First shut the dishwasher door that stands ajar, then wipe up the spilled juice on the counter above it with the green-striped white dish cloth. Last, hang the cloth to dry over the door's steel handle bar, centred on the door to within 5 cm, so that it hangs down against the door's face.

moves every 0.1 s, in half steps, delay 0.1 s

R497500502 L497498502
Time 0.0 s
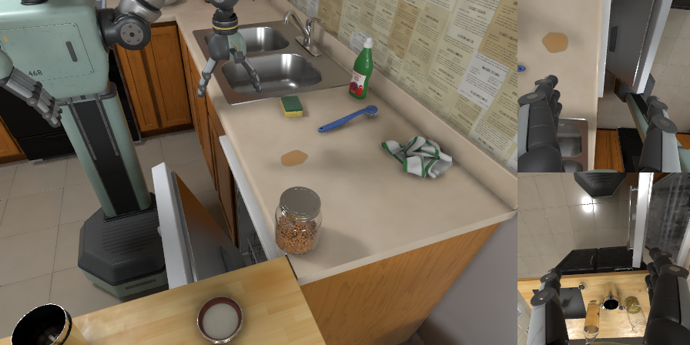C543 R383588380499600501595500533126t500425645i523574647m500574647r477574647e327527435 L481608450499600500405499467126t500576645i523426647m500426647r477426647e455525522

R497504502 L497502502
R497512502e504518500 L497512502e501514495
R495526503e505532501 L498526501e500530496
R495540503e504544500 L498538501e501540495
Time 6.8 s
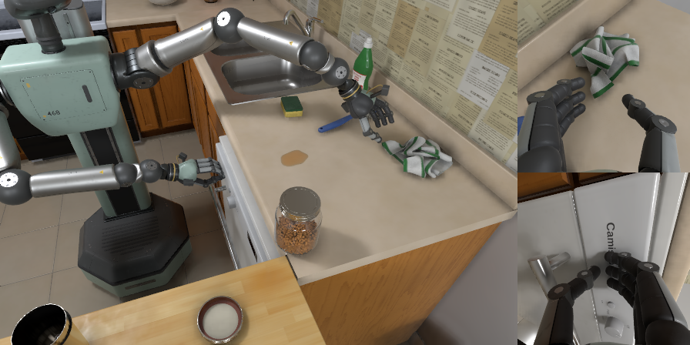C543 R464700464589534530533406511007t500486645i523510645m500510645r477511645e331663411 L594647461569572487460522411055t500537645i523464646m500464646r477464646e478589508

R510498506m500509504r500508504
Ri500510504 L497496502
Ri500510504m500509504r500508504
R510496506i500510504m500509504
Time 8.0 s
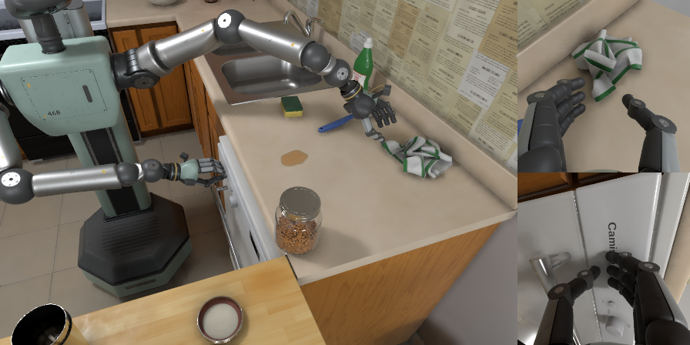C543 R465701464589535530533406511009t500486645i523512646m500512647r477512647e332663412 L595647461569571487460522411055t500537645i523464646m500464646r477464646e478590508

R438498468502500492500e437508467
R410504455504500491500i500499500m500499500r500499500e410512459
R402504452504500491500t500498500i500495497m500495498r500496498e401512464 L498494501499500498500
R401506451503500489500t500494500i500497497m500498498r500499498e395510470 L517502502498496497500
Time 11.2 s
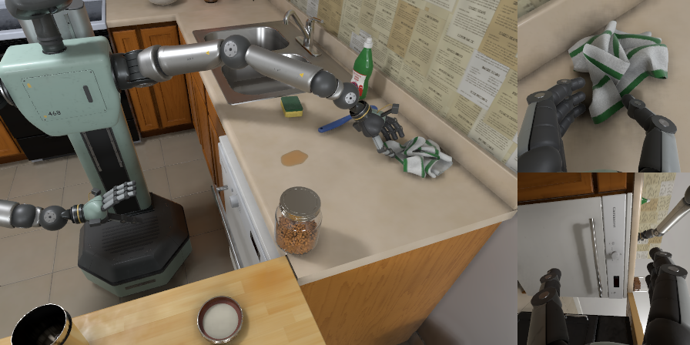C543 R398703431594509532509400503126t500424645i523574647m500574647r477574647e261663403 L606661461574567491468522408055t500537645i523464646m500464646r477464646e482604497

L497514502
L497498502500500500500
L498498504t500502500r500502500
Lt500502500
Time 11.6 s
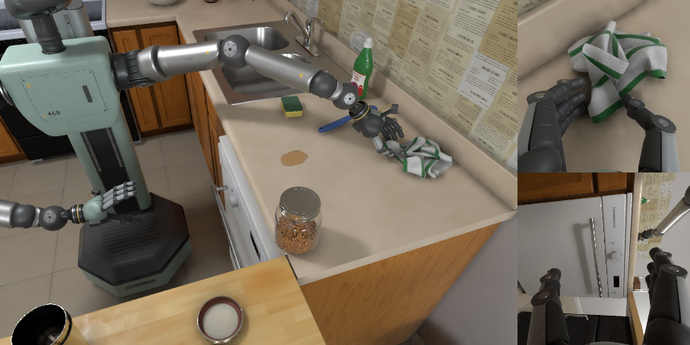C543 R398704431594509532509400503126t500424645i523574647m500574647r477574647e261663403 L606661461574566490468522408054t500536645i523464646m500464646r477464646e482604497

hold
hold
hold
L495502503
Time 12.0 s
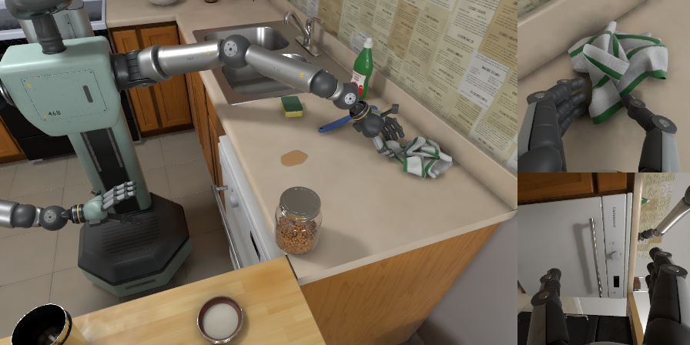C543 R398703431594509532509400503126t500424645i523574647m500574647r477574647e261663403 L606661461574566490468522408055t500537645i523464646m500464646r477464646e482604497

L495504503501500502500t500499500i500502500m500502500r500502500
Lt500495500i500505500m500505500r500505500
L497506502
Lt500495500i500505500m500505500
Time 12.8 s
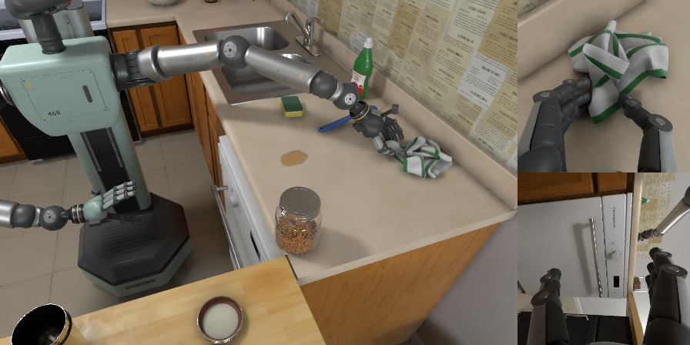C543 R398703431594509532509400503126t500424645i523574647m500574647r477574647e261663403 L606661461574567491468523408039t500529645i523473647m500473647r477465646e482604497

Lt500495500i500505500m500505500
Lt500495500i500505500m500505500
Lt500495500i500505500m500505500r500500501
Lt500495500i500505500m500505500
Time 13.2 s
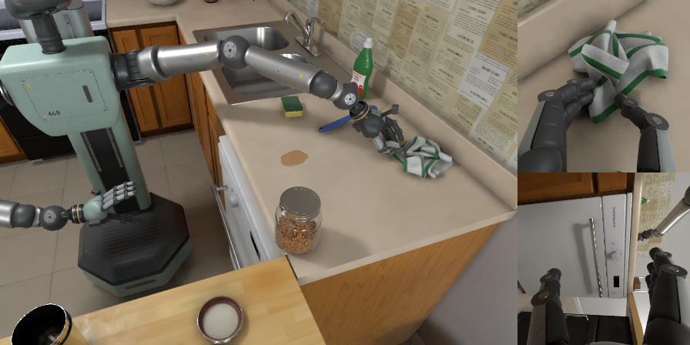C543 R398703431594509532509400503126t500424645i523574647m500574647r477574647e261663403 L606661461574567491468523408029t500525645i523478647m500478647r477465646e482604497

Lt500495500i500505500m500505500
Lt500495500i500505500m500505500
Lt500495500i500505500m500505500r500501500
Lt500495500i500505500m500505500
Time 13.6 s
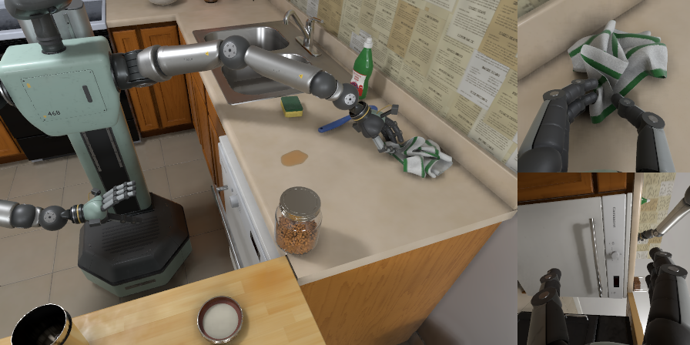C543 R398703431594509532509400503126t500424645i523574647m500574647r477574647e261663403 L606661461574567491468523408018t500519645i523483647m500483647r477464647e482604496

Lt500495500i500505500m500505500
Lt500495500i500505500m500505500
Lt500495500i500505500m500505500
Lt500495500i500505500m500505500
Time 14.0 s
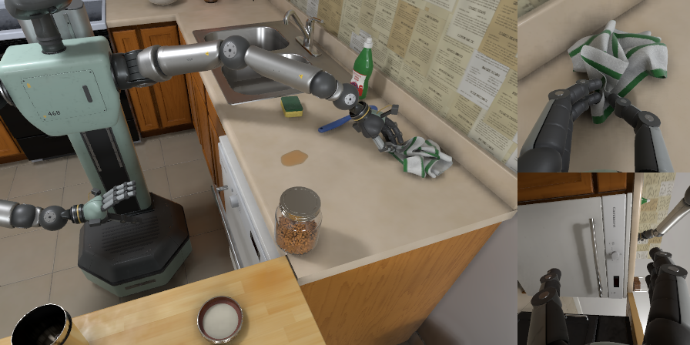C543 R398703431594509532509400503126t500424645i523574647m500574647r477574647e261663403 L606661461574567491468523408006t500514645i523490647m500490647r477464647e482604496

Lt500495500i500505500m500505500
Lt500495500i500505500m500505500
Lt500495500i500505500m500506500
Lt500494500i500505500m500507499
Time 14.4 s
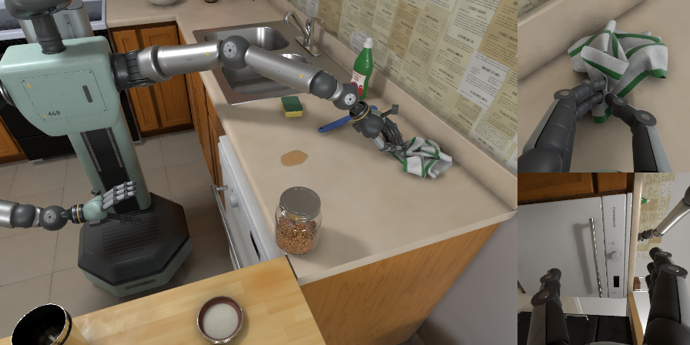C543 R398703431594509532509400503126t500424645i523574647m500574647r477574647e261663403 L606661461574567491468523408000t500510645i523494647m500492648r477464647e482604497

Lt500493499i500505500
Lt500491496i500503498m500507497r500504500
Lt500480489i500509495m500514493r500512498
Lt500470481i500514492m500521490r500518497
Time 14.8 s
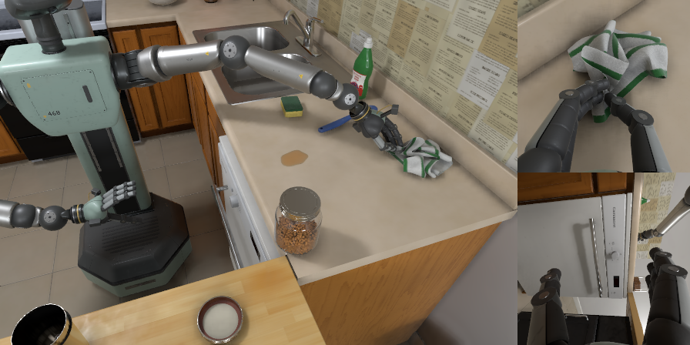C543 R398703431594509532509400503126t500424645i523574647m500574647r477574647e261663403 L606661461574567491468523408000t500509646i523500646m500492649r477464646e482604497

Lt500469480i500513493m500523489r500519496
Lt500471481i500508496r500517497
L496506500t500475483
Lm500528487
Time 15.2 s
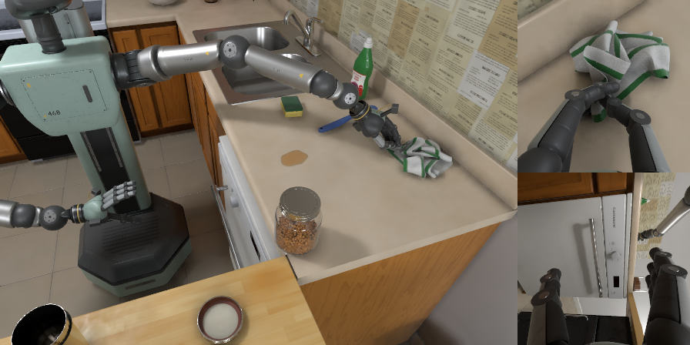C543 R398703431594509532509400503126t500424645i523574647m500574647r477574647e261663403 L606661462574566491468524408000t500501643i523512639m500487650r477474645e482604497

Lm500529487
hold
L492506498498502501500
L471504494501510506500r500509498
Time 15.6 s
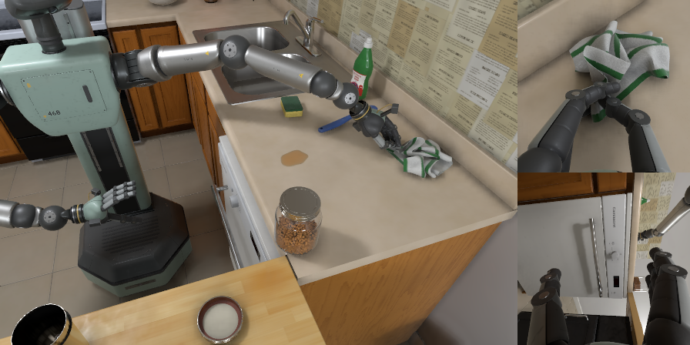C543 R398703431594509532509400503126t500424645i523574647m500574647r477574647e261663403 L606661462574566491468524408000t500500642i523513639m500486650r477475645e482604497

L450500489502516512500
L434498489504520516500
L429494488505524518500i500501500
L426492487506524519500t500477484m500530487r500504500
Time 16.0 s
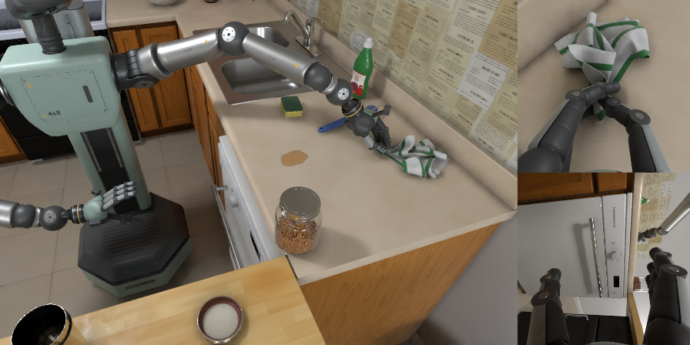C543 R398703431594509532509400503126t500424645i523574647m500574647r477574647e261663403 L596661459567573485455523414000t500500642i523513639m500486650r477481643e480597504

L428490486506524519500
L429488488507524517500
L429488488507524517500t500478485e490478519
L429492488508524518500t500483489i500498502m500528488r500498501
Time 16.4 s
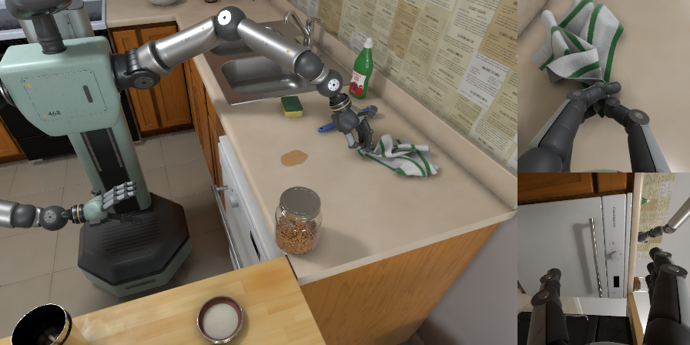C543 R398703431594509532509400503126t500424645i523574647m500574647r477574647e261663403 L578660455551583477435520426000t500498642i523514639m500485651r477484643e477587512

L430496487508524518500
L429500485507524517500t500481487i500499501m500530487r500499500
L429502485507524517500t500485491i500498501m500527489r500498500
L430504487508524518500t500490495i500495502m500524491r500495501
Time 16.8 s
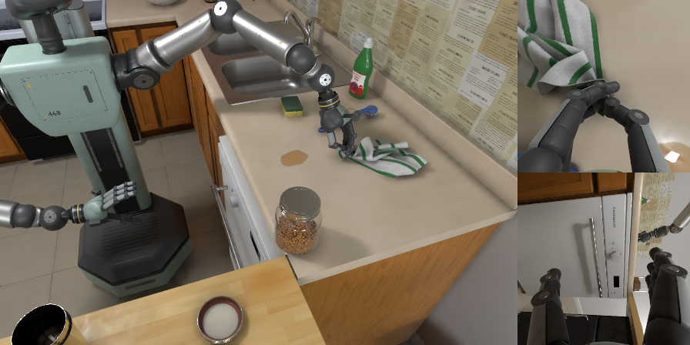C543 R398703431594509532509400503126t500424645i523574647m500574647r477574647e261663403 L565661452537589474422515439000t500498642i523512640m500485651r477483644e475583514

L430506487508524518500t500492496i500495503m500523492r500494502
L430504487507524517500
L430504487507524517500
L429506488508524518500r500499500e488480479
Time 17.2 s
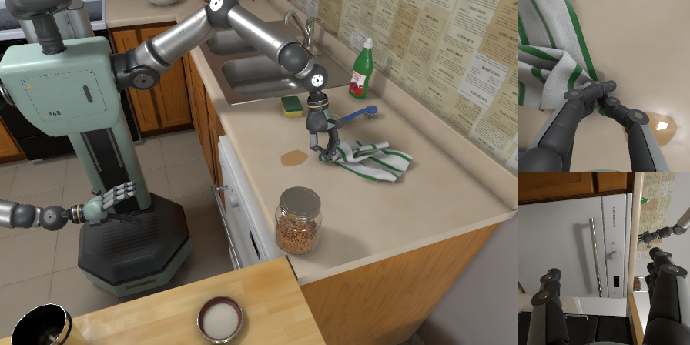C543 R398703431594509532509400503126t500424645i523574647m500574647r477574647e261663403 L548662448519595475410506457000t500499642i523508643m500485652r477476645e472579513

L431508491508522518500t500490495m500523491r500501500
L448510518505514513500t500487493i500502499m500525490r500504499
L462510547502506508500t500484491i500503498m500527489r500505499
L460510555500502504500t500482488i500505497m500528487r500506498
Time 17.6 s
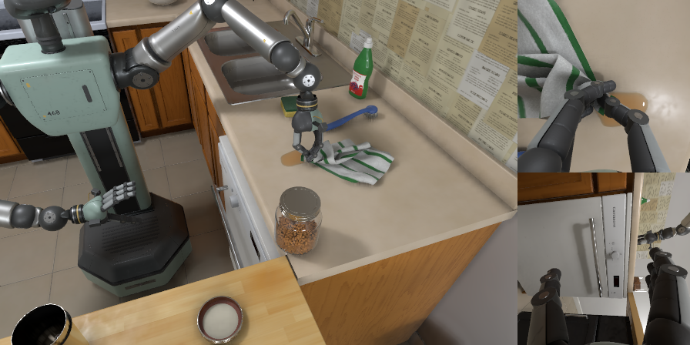C543 R398704430594509532509400503126t500424645i523574647m500574647r477574647e261663403 L536662450508597477405500467000t500499642i523509643m500485652r477478645e469574516

L450510545t500480486i500505497m500530486r500506498
L442510515t500477484i500505497m500532485r500506498
L443508482i500503498
L460508454
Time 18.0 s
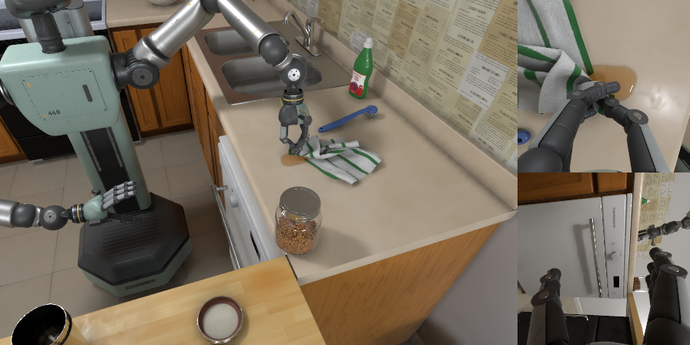C543 R398703431594509532509400503126t500424645i523574647m500574647r477574647e261663403 L526662453508597476405500468000t500496642i523514639m500484651r477485643e466571524

L487510441r500501500
L518510443
L540510457
L545510495m500533486
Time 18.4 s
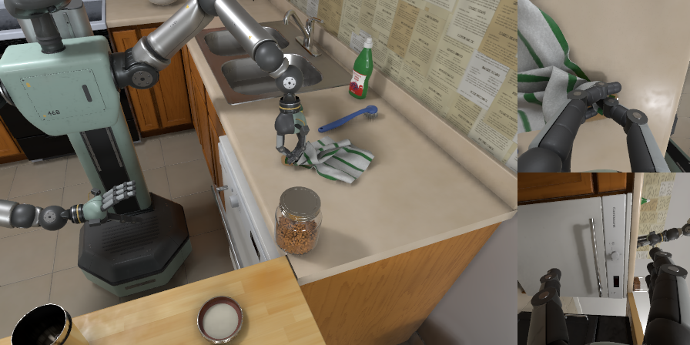C543 R398703431594509532509400503126t500424645i523574647m500574647r477574647e261663403 L528662442507597477405499468000t500496642i523514639m500484651r477486643e468572513

L539510536
L514510561
L487510565e498502557
L458508552e493498557
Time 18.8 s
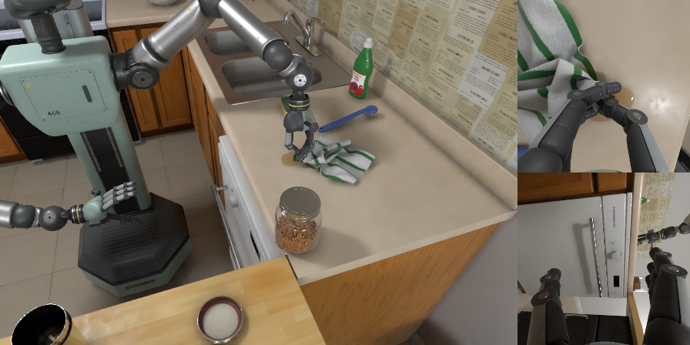C543 R398703431594509532509400503126t500424645i523574647m500574647r477574647e261663403 L531662451507597476405499468000t500496642i523514639m500484651r477486643e468573520

L441508527e491494544
L444508491e495496512
L455508461
L481510442
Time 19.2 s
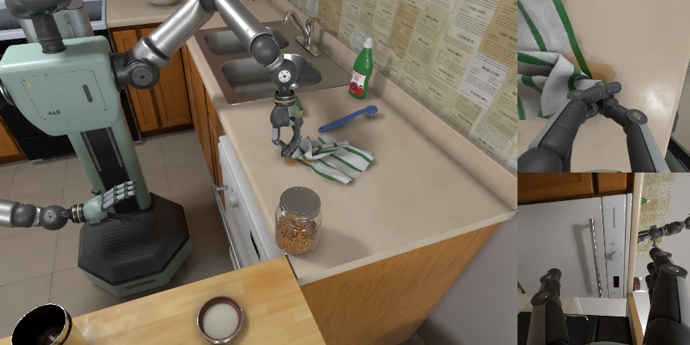C543 R398703431594509532509400503126t500424645i523574647m500574647r477574647e261663403 L521662452508597476405500468000t500496641i523514639m500483651r477486643e466571526

L508510438
L538510458
L553510484
L542510522
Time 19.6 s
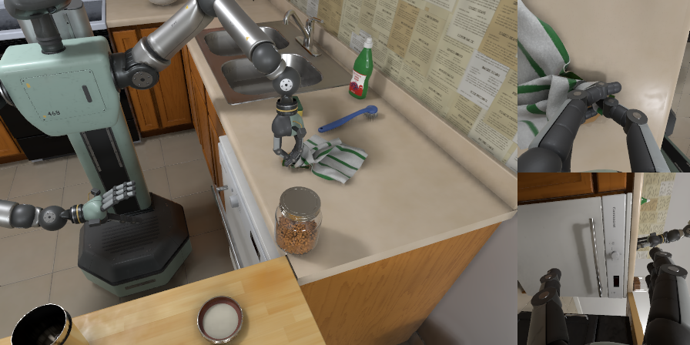C543 R398703430594509532509400503126t500424645i523574647m500574647r477574647e261663403 L526662441507597477405499468000t500496641i523514639m500484651r477486643e468572513

L522510554
L490510563
L464510550
R498498501 L447508516
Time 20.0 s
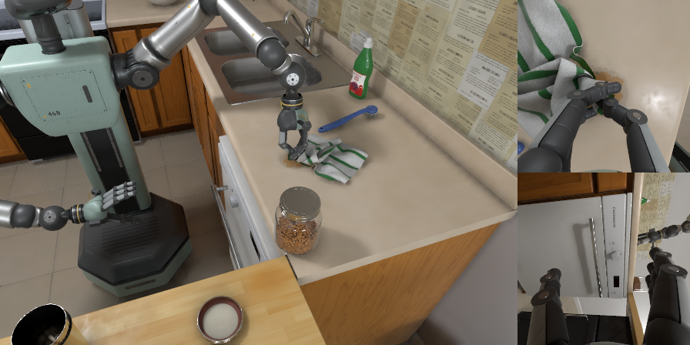C543 R398703431594509532509400503126t500424645i523574647m500574647r477574647e261663403 L526662450507597476405499468000t500496641i523514639m500484651r477486643e467572520

L440508484
L436508465e501500495
L437508462e508508493
L436508465e507508492
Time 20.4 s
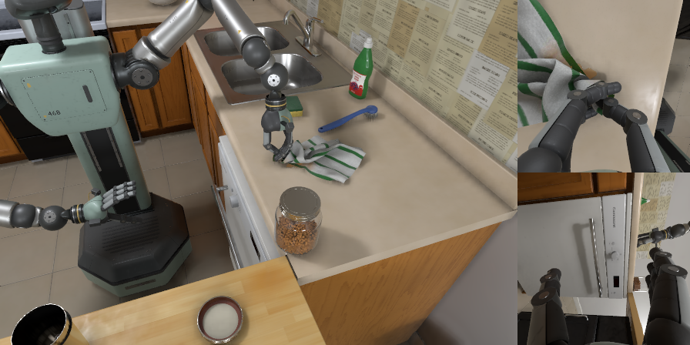C543 R398703431594509532509400503126t500424645i523574647m500574647r477574647e261663403 L513662445508597477405500468000t500496641i523514639m500483651r477486643e466570524

L440508467e505502488
L460508479e505502488
L482510492
R499500503
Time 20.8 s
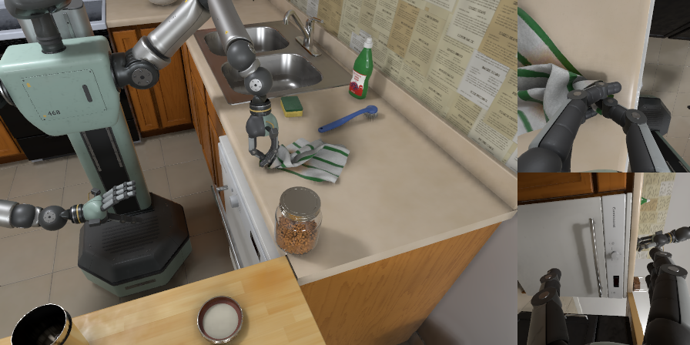C543 R398703431594509532509400503126t500424645i523574647m500574647r477574647e261663403 L505662440508597477405500468000t500495641i523514639m500483652r477486643e465570523

Lt500481486
hold
L493506499
L475496496
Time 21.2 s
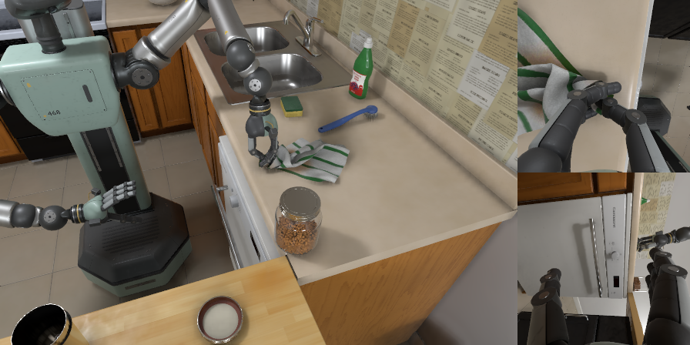C543 R398703431594509532509400503126t500424645i523574647m500574647r477574647e261663403 L505662440508597477405500468000t500495641i523514639m500483652r477486643e465570523

L457482493
L446468490500500500500
L441458490t500485490i500497502m500531487r500498501
L441458490t500490494i500495503m500528489r500494502e487486505
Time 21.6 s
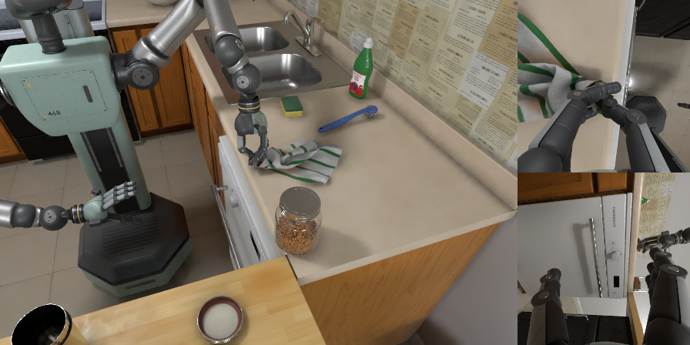C543 R398703431594509532509400503126t500424645i523574647m500574647r477574647e261663403 L494656438507597477405499468000t500495641i523514639m500483652r477485643e462566525

L446456490t500495497i500493504m500525491r500492502e498498508
L450448489497500499500t500494497e493496508
L459436489496500498500e491494508
L468418488494498494500e489490509
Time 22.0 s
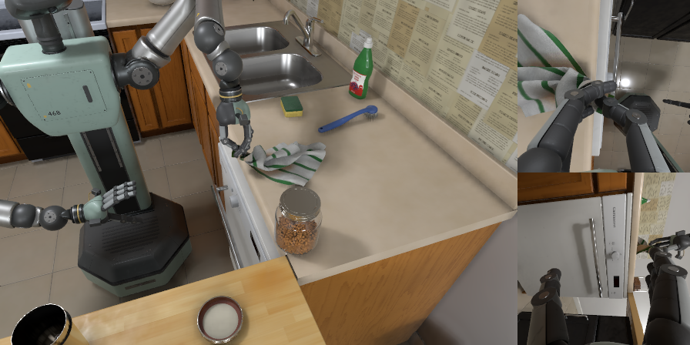C543 R398703431594509532509400503126t500424645i523574647m500574647r477574647e261663403 L485647436508597476405499468000t500495641i523508643m500483652r477479645e461565527

L474406487491498492500e489490509
L479398487489498493500e486488508
L482400489489498493500e476478502
L483400487491500492500e465468499
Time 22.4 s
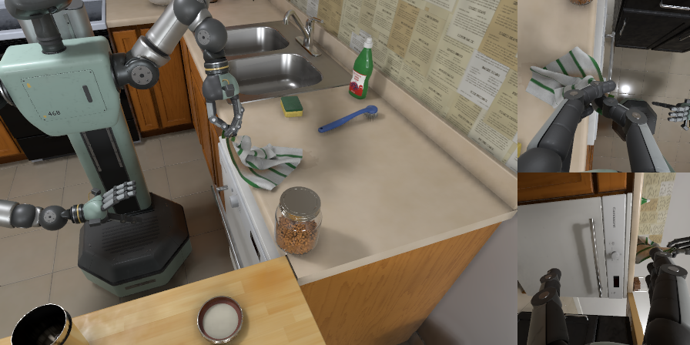C543 R398703431594509532509400503126t500424645i523574647m500574647r477574647e261663403 L480627432513594469406502466000t500495641i523507643m500483652r477478645e458563530

L481400488491500492500
L480400486491498492500
L477404483491498492500e467474487
L460426470492498491500e478480473
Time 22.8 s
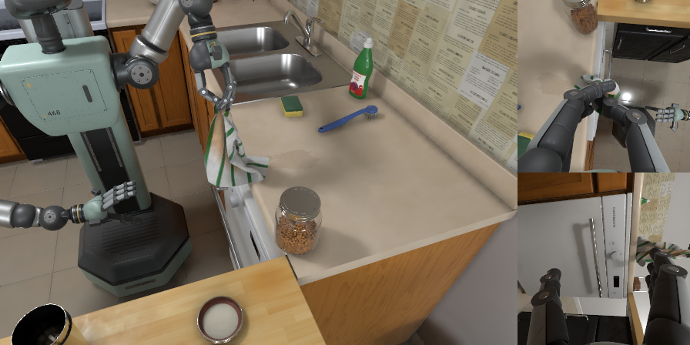C543 R398703431594509532509400503126t500424645i523574647m500574647r477574647e261663403 L476605429519591462407505465000t500496641i523507643m500483652r477478645e449556530

L443460457494496490500e473478460
L431498447499494489500t500491495i500501500m500527490r500502500e481482446
L428530447502494487500t500488493i500503499m500528489r500503500e500496431
L455562461507492484500t500493496i500499500m500525490r500500501e515506429
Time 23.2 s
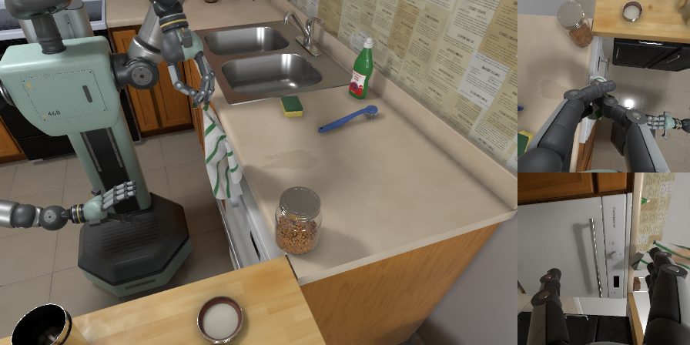C543 R398703431594509532509400503126t500424645i523574647m500574647r477574647e261663403 L464599419528588461408512462000t500496642i523508643m500483652r477478645e444552522

L485586481511490482500i500499500r500499500e519512436
L508598498511490482500e518514446
L521598509511490482500e516516452
L530588513512492484500e517516453
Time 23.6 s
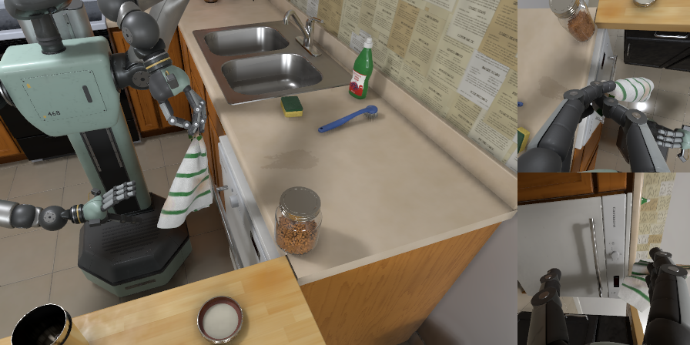C543 R398703431594509532509400503126t500424645i523574647m500574647r477574647e261663403 L462618415542586471414527457000t500496642i523507643m500483652r477478645e447554509

L533578513512492484500e515516454
L538568515510492485500e511516459
L541556516508494486500t500493496e509516467
L539544517507494489500e508514474
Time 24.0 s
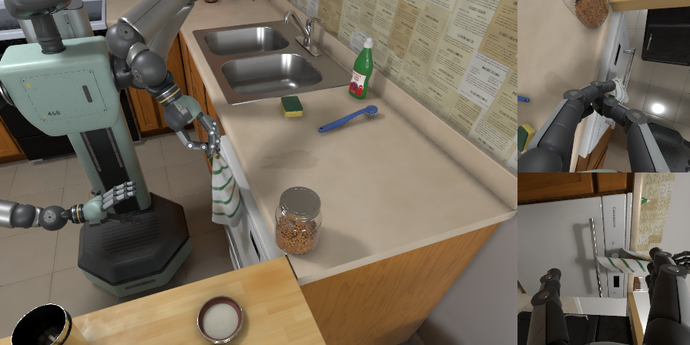C543 R398703431594509532509400503126t500424645i523574647m500574647r477574647e261663403 L470635418553583481421541454000t500496642i523507643m500483652r477478645e451557501

L534534515507496492500e508512477
L518518508
hold
L499498503499500498500
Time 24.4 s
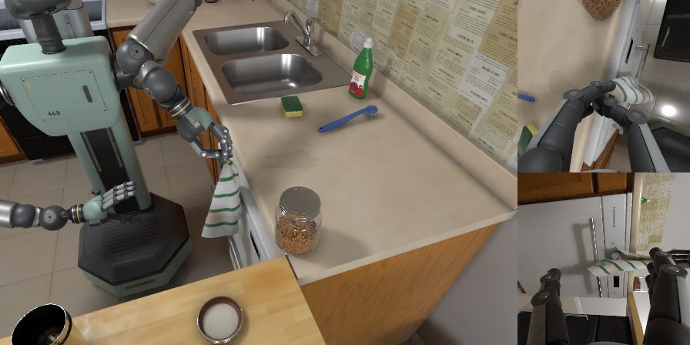C543 R398703431594509532509400503126t500424645i523574647m500574647r477574647e261663403 L476641420558580486424546454000t500496642i523507643m500483652r477478645e453560497

hold
hold
hold
hold
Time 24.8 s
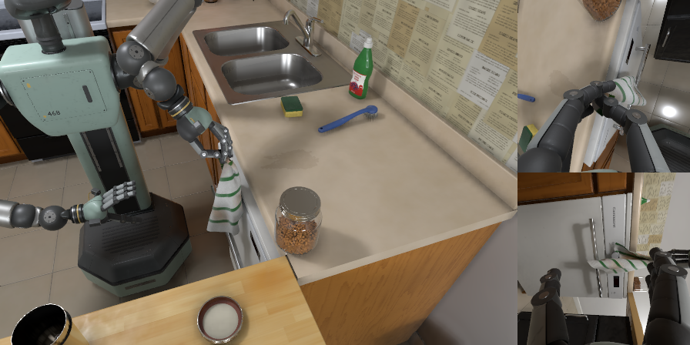C543 R398703431594509532509400503126t500424645i523574647m500574647r477574647e261663403 L477641420558580486424547454000t500496642i523507643m500483652r477478645e453560497

L498498501
L500500500
hold
hold
